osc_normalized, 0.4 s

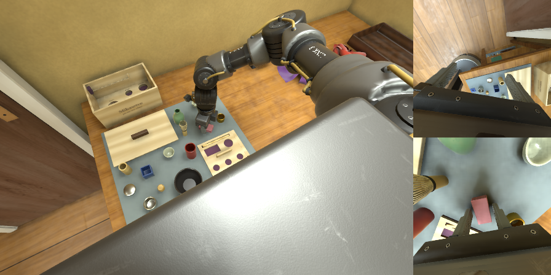R 483 -246 30, 0 0 -100, 64 -77 -1, 46. L 411 371 318, 0 0 -100, 84 -54 0, 110. Base. Head -30 62. Camera 106 -32 739, 41 -23 -88, -50 -87 0

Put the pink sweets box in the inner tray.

[0.001, 0.000, -0.003, 0.000, 0.000, 0.000, 0.89, 0.000, 0.000, 0.000, 0.000, 0.000, 0.000, -1.00, 0.000, 0.000, 0.000, 0.000, 0.000]
